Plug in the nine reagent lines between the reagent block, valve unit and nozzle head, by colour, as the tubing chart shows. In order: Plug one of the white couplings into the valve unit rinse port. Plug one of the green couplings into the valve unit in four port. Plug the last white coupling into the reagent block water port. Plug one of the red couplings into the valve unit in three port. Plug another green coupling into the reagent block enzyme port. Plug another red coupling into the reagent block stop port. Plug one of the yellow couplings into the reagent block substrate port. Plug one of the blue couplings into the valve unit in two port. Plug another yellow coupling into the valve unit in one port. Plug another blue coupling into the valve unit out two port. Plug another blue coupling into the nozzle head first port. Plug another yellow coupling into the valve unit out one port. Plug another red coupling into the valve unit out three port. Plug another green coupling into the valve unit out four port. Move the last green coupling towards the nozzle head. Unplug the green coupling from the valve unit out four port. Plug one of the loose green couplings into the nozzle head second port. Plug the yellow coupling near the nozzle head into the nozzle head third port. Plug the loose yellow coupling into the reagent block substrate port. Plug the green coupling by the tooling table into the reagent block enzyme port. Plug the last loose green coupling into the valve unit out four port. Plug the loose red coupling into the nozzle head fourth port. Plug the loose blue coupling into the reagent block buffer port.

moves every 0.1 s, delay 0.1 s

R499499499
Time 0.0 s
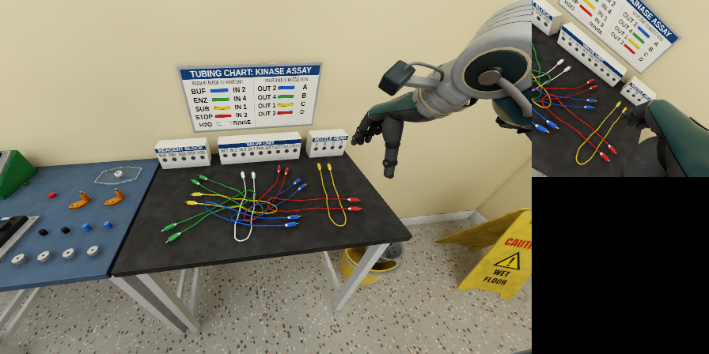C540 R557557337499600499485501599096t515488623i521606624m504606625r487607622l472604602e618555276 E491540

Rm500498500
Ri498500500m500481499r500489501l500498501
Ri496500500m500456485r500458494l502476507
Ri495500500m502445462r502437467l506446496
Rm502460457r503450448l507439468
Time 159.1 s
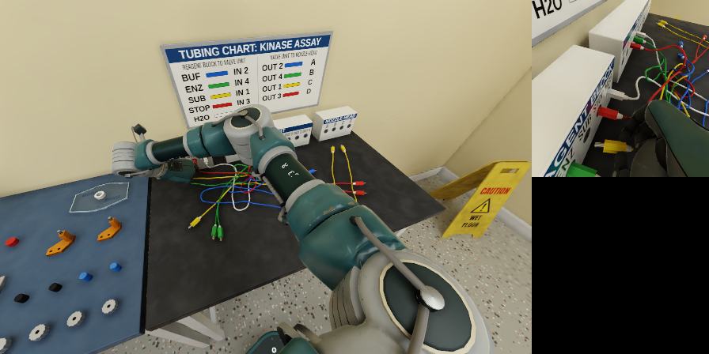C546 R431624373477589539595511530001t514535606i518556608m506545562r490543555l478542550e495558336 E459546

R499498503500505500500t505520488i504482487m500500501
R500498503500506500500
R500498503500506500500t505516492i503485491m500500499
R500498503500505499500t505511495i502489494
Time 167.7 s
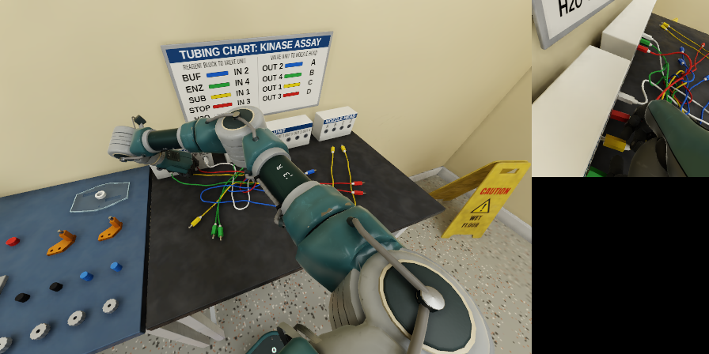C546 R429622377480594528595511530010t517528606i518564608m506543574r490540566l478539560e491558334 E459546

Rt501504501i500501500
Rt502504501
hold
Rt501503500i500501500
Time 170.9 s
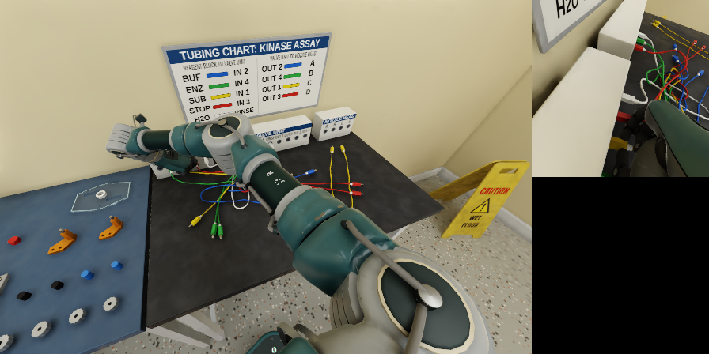C546 R428623380484594529597510522000t514538605i518560606m506545562r490542556l478541551e485560331 E459546

R498502510
hold
hold
hold
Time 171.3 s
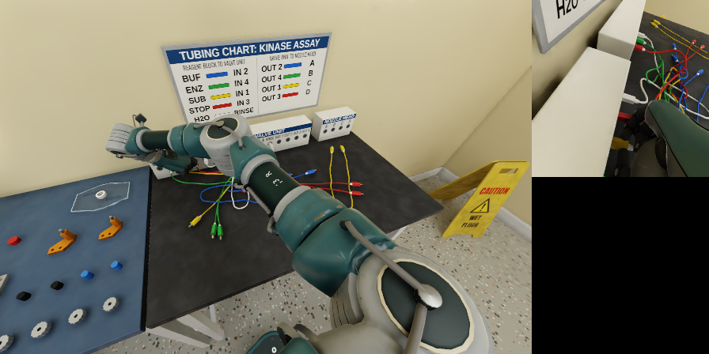C546 R427623380484594529597510521000t513539604i518560606m506545562r490542556l478541551e484560331 E459546

hold
R500502505t506514491i503485491
R502502501t502506497i501493497
R502502501t499500500i500500501
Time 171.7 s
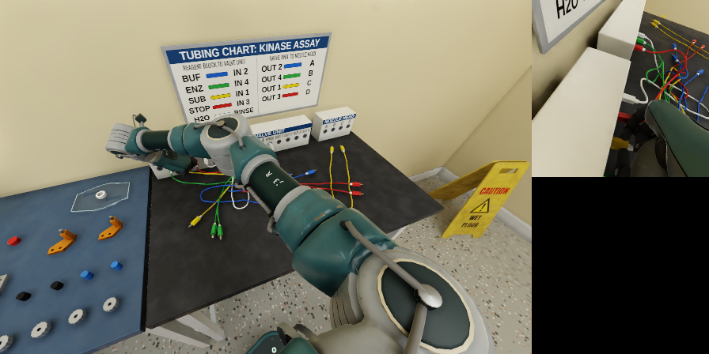C546 R428623379484594530597510521000t514539605i519560607m506545562r490542556l478541551e486560332 E459546

Rt499499500i499501500
R501502501t500498500i500502500
Rt500497501i499503500
Rt500496500i499504500
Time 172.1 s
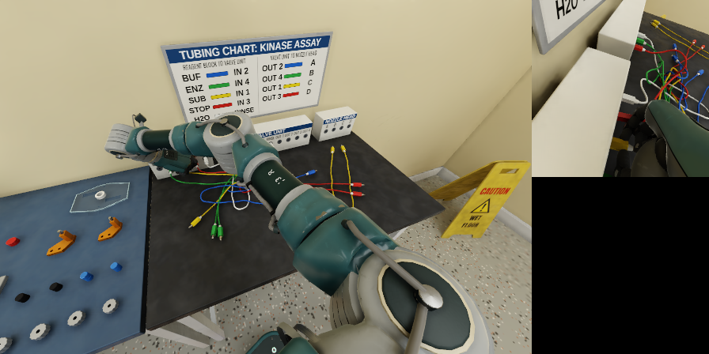C546 R428622379484594530597510521001t513537605i518561606m506545562r490542556l478541551e486559331 E459546

R502501500t500495501
R503496497i499505501
R505489493t500495501i499506501
R509482487500502500500t500495501
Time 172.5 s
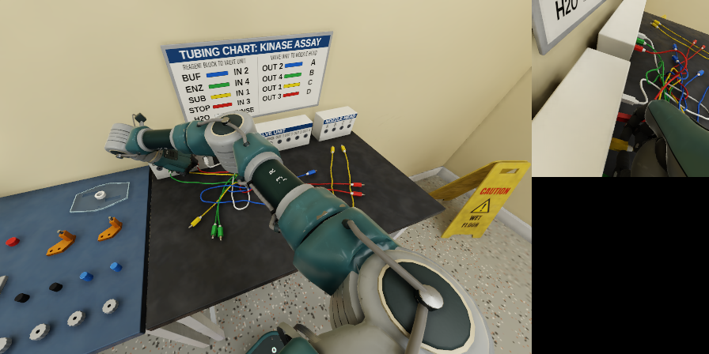C546 R429621378484594529597510521005t513535605i518563606m506545562r490542556l478541551e488558332 E459546

R516477482500506500500t500499500
R530479482500518500500t502499500i500499500m500499504r500500503l500500502
R543483484500530499500t503499501i500497501m500498507r500499504l500499503
R550489487499537499500t503498501m500499508r500497504l501498506
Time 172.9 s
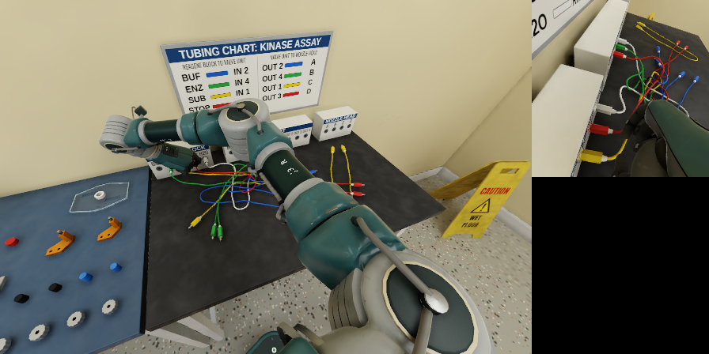C546 R438613372489594532599510504009t514532605i517566607m506544565r490542558l478541552e497554337 E459546

R552493488499540499500m500500506r500499505
R553496488499541499500t502499500m500500505l500500503
R553497487499541499500m500500502r500501503l500500502e526458504
R554500487499541499500m500500502r500500502l500500502
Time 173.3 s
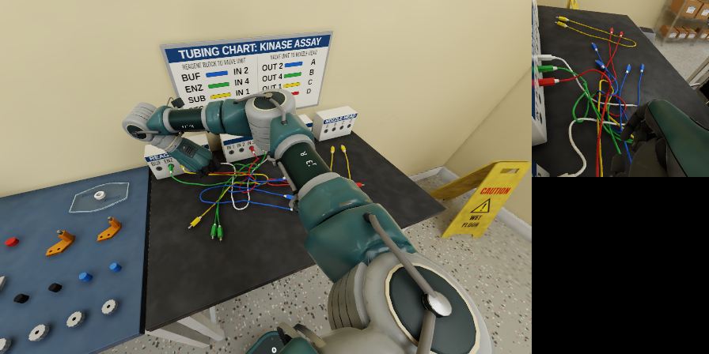C546 R461610366508594532586509450009t517530606i518564608m506543573r490541563l478540557e510546340 E459546

R555501488499543499500r500500502
R555507489498542500500
R554509490498541500500r500500501
R553512489498541500500
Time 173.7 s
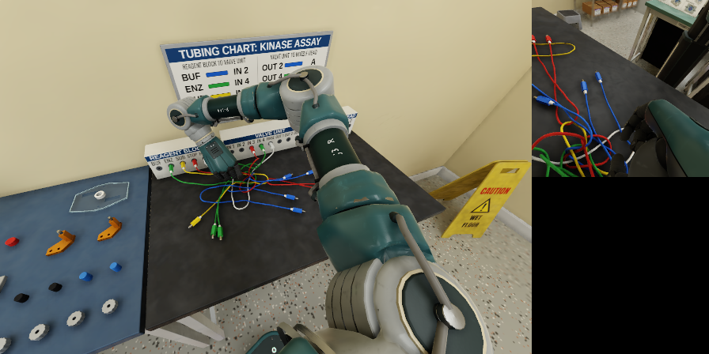C546 R484612362525595521542509410009t518530606i518564608m506543574r490541565l478540559e532544343 E459546

R552514488499540500500
R548515489499537500500
R543516490499533500500
R534514492499526500500
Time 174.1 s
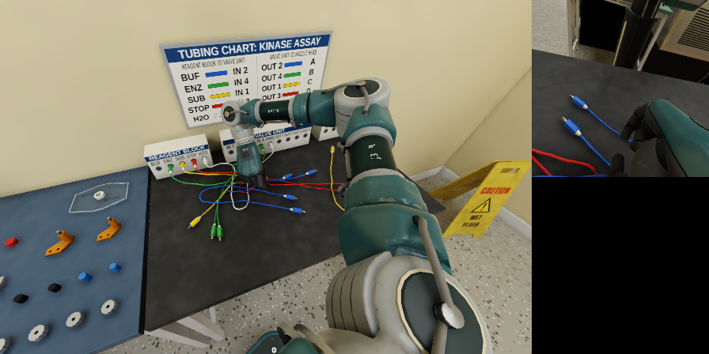C546 R505618357532595503488507401009t518530606i518564608m506543574r490541566l478540559e557549340 E459546

R524510494500518500500
R511504497500509500500
R503501498500503500500
hold
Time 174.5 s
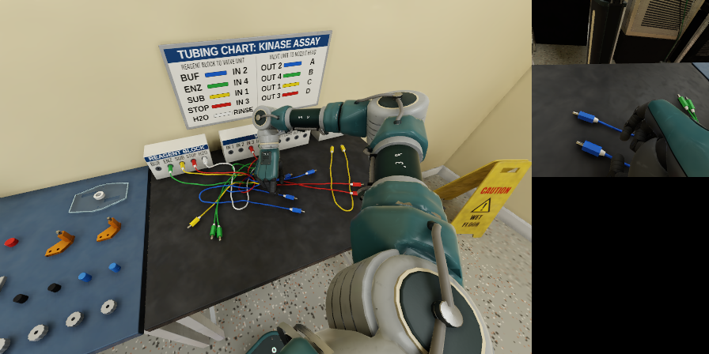C546 R513622355532595495466506406009t518530606i518564608m506543574r490541566l478540559e564551337 E459546

hold
R511506497500498500500
R521514495500497500500
R519520495
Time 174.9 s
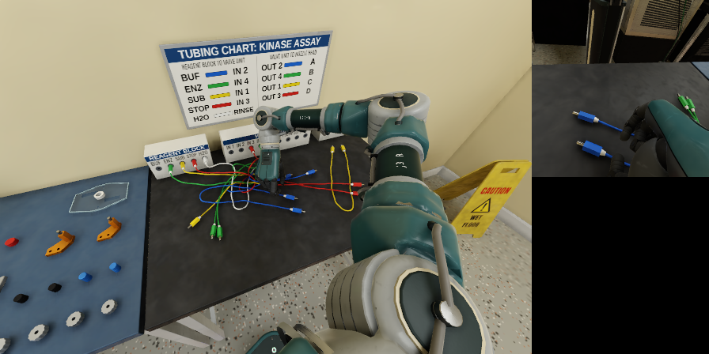C546 R517624355532595495467506406009t518530606i518564608m506543574r490541566l478540559e568552335 E459546

R510522496500499501500
R504519498500499500500
R501513499
R500506499
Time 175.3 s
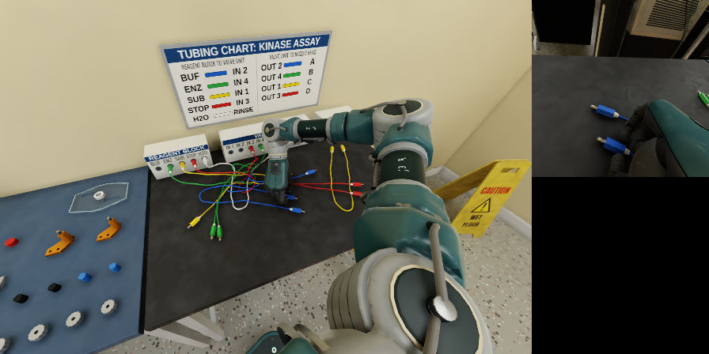C546 R520632354532595496469506405009t518530606i518564608m506543574r490541566l478540559e567555336 E459546

R500502498
Ri500501501
hold
Rt500502500i500499501
Rt500505500i500496501
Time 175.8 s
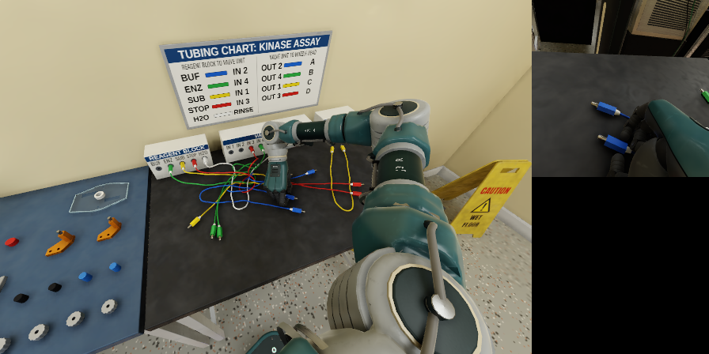C546 R520633354531595496469506405008t518530606i518563607m506543574r490541566l478540559e567555336 E459546

hold
Ri500496501
Rt500498500i500500501
Rt500506497i501494497m500500499r500500499l501500499
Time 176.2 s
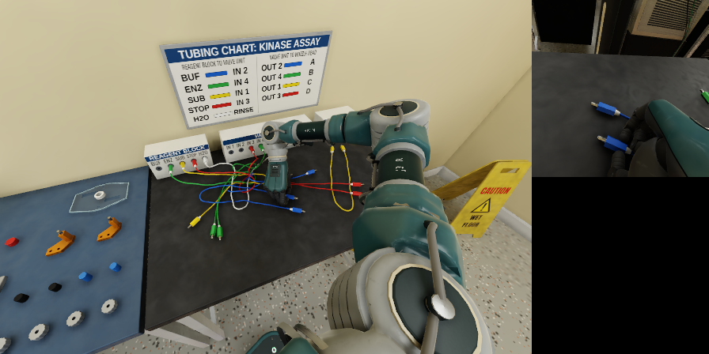C546 R520633354531595496469506405004t518533606i518560607m506543574r490541566l478540559e567555336 E459546

R501502500t502514492i503487492m500500497r500500497l501500497
Rt503519489i504483489
Ri502484491m500500497r500500497
Rt502519489i501483491m500500497r500500497l500500498
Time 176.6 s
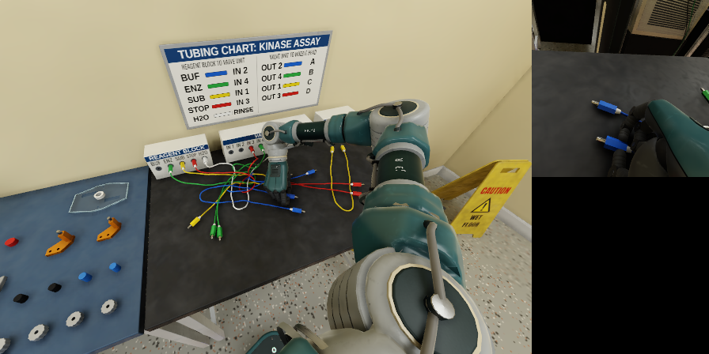C546 R521633354532595496469506405000t518535605i519558605m506543571r490540563l479540556e567555336 E459546

Rm500500497l500500498
Rm500500497r500500497l500501498
Rt502518489m500500497l500501498
R500501498m500500497r500501497l500501498
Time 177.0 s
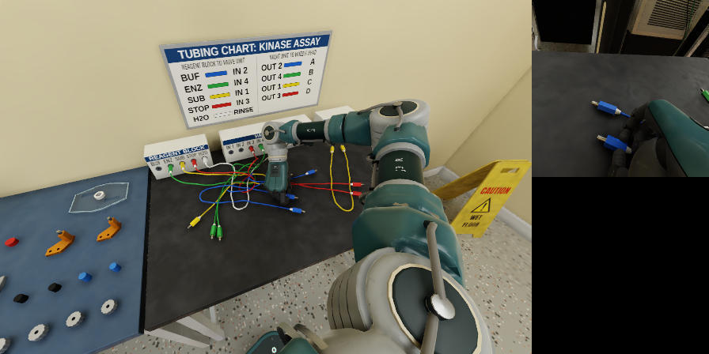C546 R520633354531595496469506405000t518536605i519558606m506544567r490540559l479540554e567555336 E459546

hold
Rm500501497r500501498l500501498
hold
hold
R500494498m500501499r499501499
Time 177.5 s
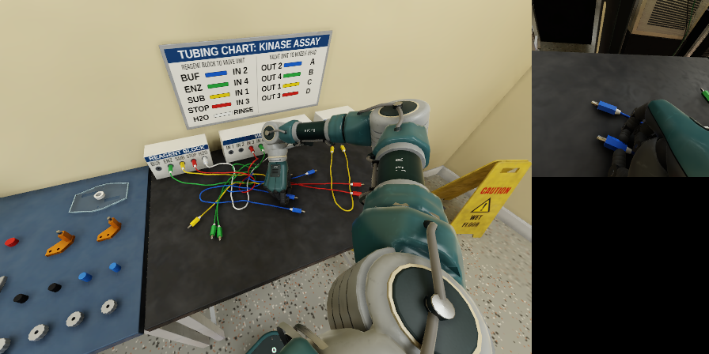C546 R520633354532595496469506405001t518536605i519558606m506544563r490542557l478542551e567555336 E459546

R500486499500499500500
R498477500501493500500t503517490i503484491r500501499
R495472501503486499500t502512493i502488494m500500499r500501499l500501499
R490472503505475498500t501508495i501492496e485486506
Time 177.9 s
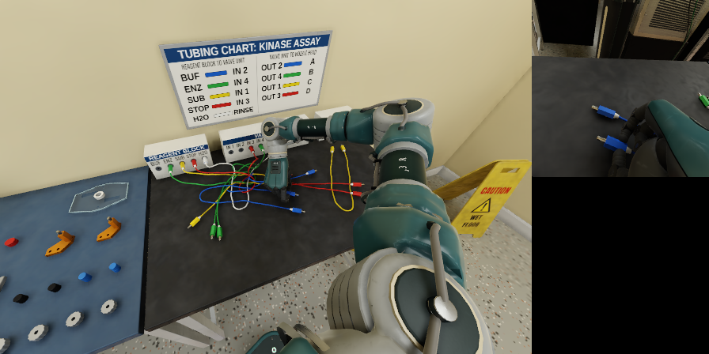C546 R520627354532595499475507403001t518536606i519558607m506545562r490542556l478542551e567552335 E459546

R487476505506465497500t501507495i499493496
R485479507506461498500t502509495i497492496
R485481508505460499500t502509495i500493497m500500501
R486483508504459499500i501494497l500499500
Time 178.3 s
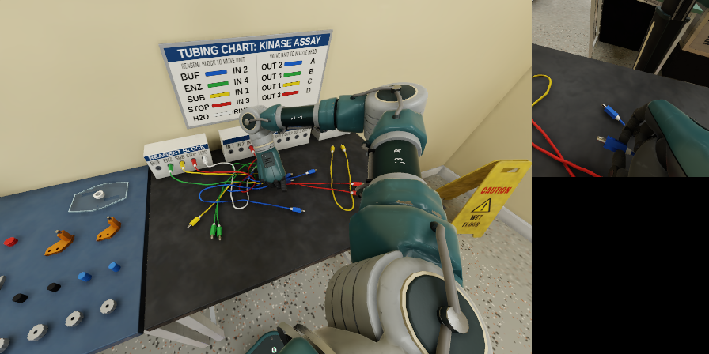C546 R515616358528593522525515404002t518534606i519558607m506545562r490543555l478543550e560546338 E459546

R485484508503459499500
R483486509503460498500e487490503
R482487510502460498500e488488502
R481490511502459497500i501493497
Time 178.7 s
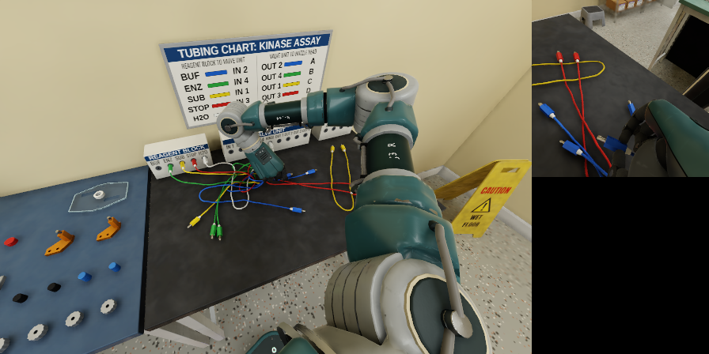C546 R507611363511592539575518436002t518535606i519558607m506545563r490543555l477542550e555542339 E459546

R479493512501459495500
R477497514501460492500t502510495
R474502517502462488500t501509496
R470511519505465483500t502511495i502491496e464496506
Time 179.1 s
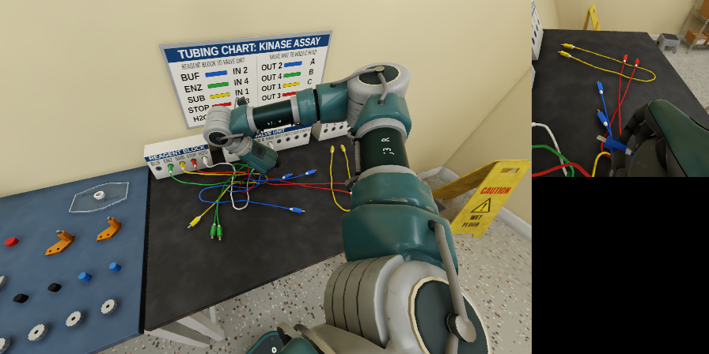C546 R497608370495591541599510490002t518535606i518558607m506545563r490543555l477542550e548540341 E459546

R467519521507469479500t502513493i502489494
R471524522508479479500t502515491i502488493
R479526523507489483500t502517490i504484491
R489522525505495490500t502520488i504482489
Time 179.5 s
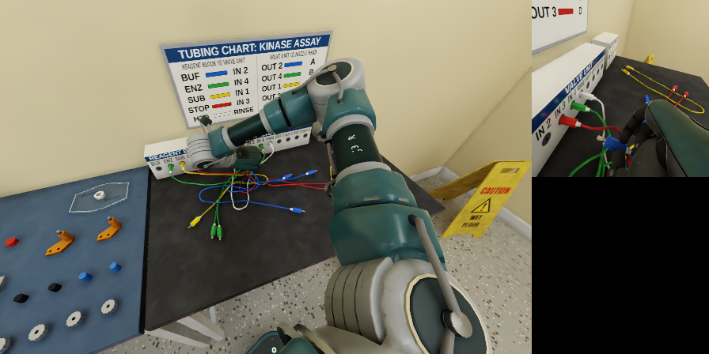C546 R486617380504587548594481527001t518535606i519558606m506545563r490543555l477542550e528542343 E459546

R497515524
R501510520t502521487i504482488
R500507515t502519489i504483490
R498504509t502515492i503486493m500500499
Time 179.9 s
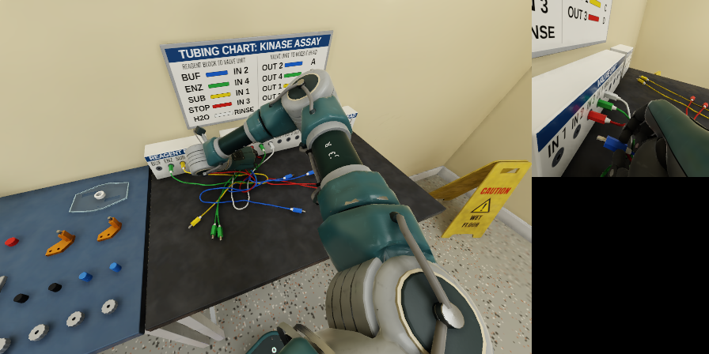C546 R484623390508586551592474529001t518535606i519557607m506545563r490543555l477542550e524546343 E459546

R498501505t501510495i502490496r500501499l501501500
R499500502i502491496r500501500
Rl501500500
Rm500500501
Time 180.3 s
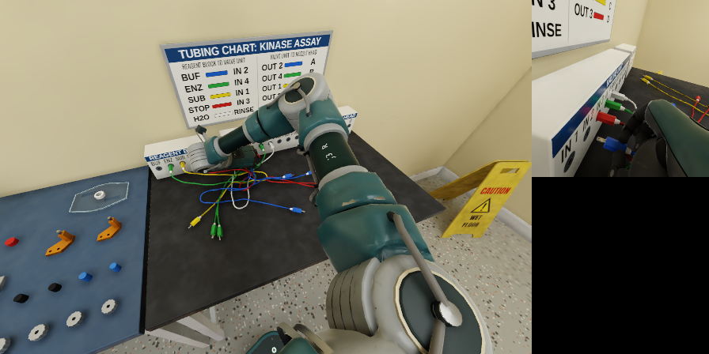C546 R483624392508586551592474529002t517535606i519557607m506545562r490544555l478543550e523547343 E459546

hold
hold
hold
hold
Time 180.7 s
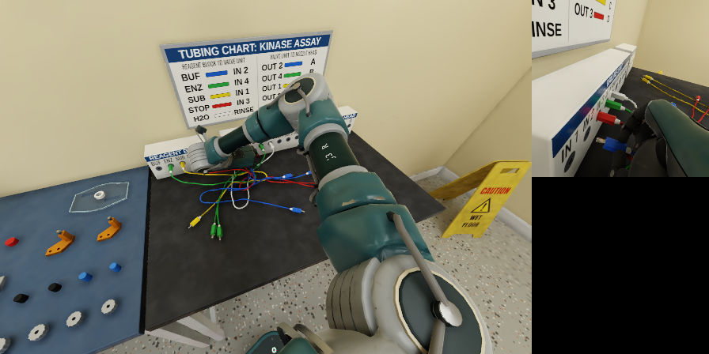C546 R483624392508586551592475529002t517535606i519557607m506545563r490544555l478542550e523547343 E459546

hold
hold
R500499499
hold
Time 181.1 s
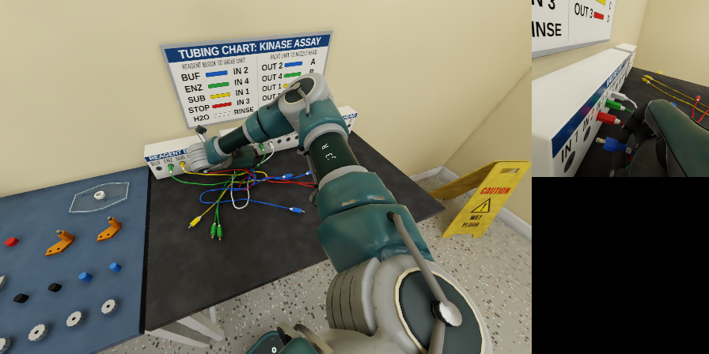C546 R483624392508586551592475529002t517535606i519557607m506545563r490544555l478542550e523546343 E459546

R500499499500501500500
R498498502498504499500
R497497505496507498500
R497497506495507498500
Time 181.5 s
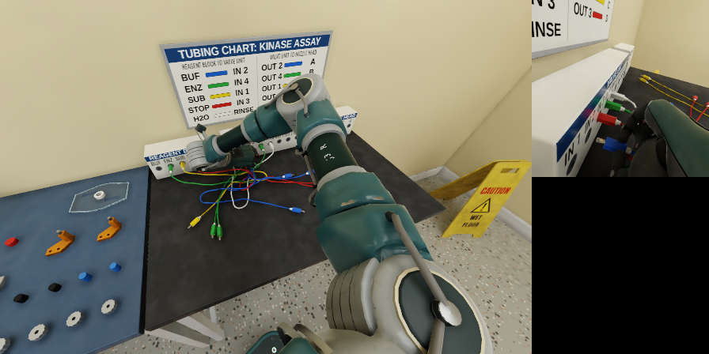C546 R483623393511587548593474525002t517535606i519557607m506545563r490544555l478542550e520547343 E459546

R497498504496506499500
R498499503
R499499502499501500500
R498497500
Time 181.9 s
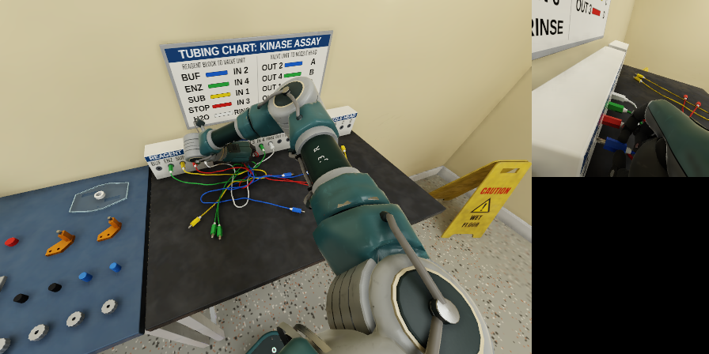C546 R482623395515589544594474521001t517535606i519557608m506545563r490544555l478542550e518548342 E459546

R496495499t502511494i501489494r500499500
Rt502514493i501488493
R499499500t502513494i502488494
R501500501t502511494i502490495
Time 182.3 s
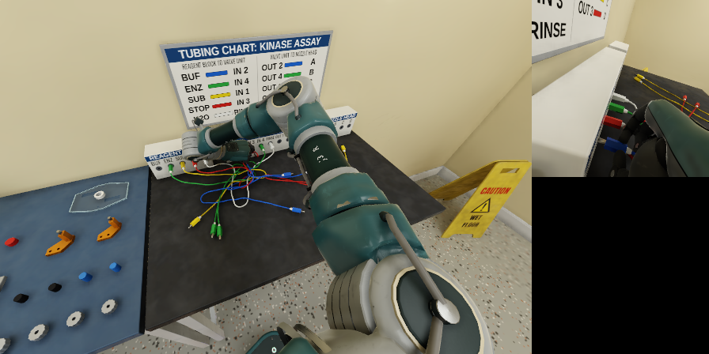C546 R481622395515589543594474521001t516535606i518557607m506545563r490543555l478542550e517548342 E459546

R501501502
Rt503514492i502487493
Rt503516491i503486492
Rt503518490i503484490
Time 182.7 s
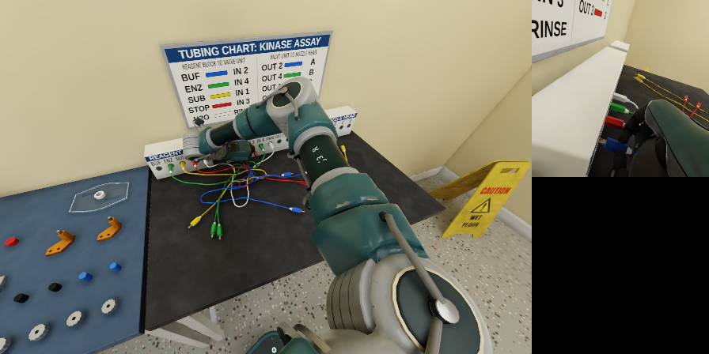C546 R482622396515589543594474521001t516535606i518557607m506545563r490543555l478542550e517548342 E459546

Rt504520488i504482489
Rt504521486i504481487
R500499501499501500500t504521487
R499498502498502499500
